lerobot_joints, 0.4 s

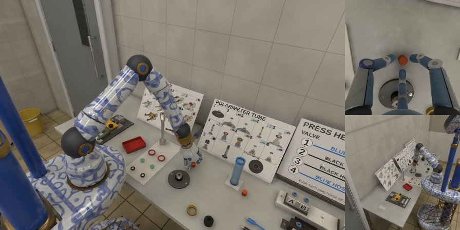R joints 8 47 -25 116 84 17 11, 485 -230 834, 27 -13 -95, -43 -90 0, 38, tips 0 -27 147, 23 13 147, -23 14 147. Torso joints 584. Base. Camera -168 -576 1631, 66 49 -57, 61 -79 2
{"j1.pos": 8.2, "j2.pos": 46.8, "j3.pos": -24.7, "j4.pos": 115.7, "j5.pos": 83.9, "j6.pos": 16.9, "j7.pos": 11.3, "grip.pos": 26, "thumb_x.pos": 0.0, "thumb_y.pos": -27.0, "thumb_z.pos": 146.6, "index_x.pos": 22.9, "index_y.pos": 13.3, "index_z.pos": 146.8, "middle_x.pos": -23.4, "middle_y.pos": 13.6, "middle_z.pos": 146.8, "t1.pos": 583.7, "forward.pos": 0.0, "left.pos": 0.0, "turn_left.pos": 0.0}

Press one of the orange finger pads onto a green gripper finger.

{"j1.pos": 9.4, "j2.pos": 48.4, "j3.pos": -23.3, "j4.pos": 114.6, "j5.pos": 86.4, "j6.pos": 16.3, "j7.pos": 8.9, "grip.pos": 27, "thumb_x.pos": 0.0, "thumb_y.pos": -27.3, "thumb_z.pos": 146.9, "index_x.pos": 23.2, "index_y.pos": 13.5, "index_z.pos": 146.9, "middle_x.pos": -23.6, "middle_y.pos": 13.8, "middle_z.pos": 146.9, "t1.pos": 583.8, "forward.pos": 0.0, "left.pos": -0.2, "turn_left.pos": 0.0}
